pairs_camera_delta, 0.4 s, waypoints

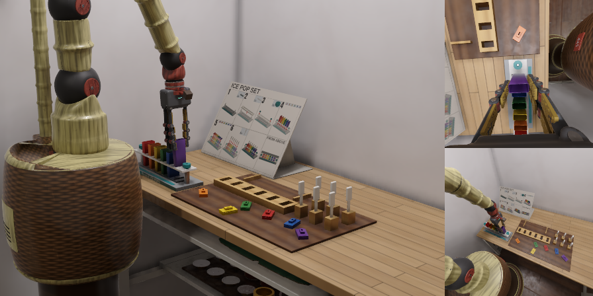R -145 -20 2307, 5 97 22, -80 17 -57, 42. Base. Camera 767, 0 -96 -28

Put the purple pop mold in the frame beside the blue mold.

position x=-2 y=+0 z=+4 rotation rx=+0.0 ry=+0.0 rz=+0.2 grip=-6
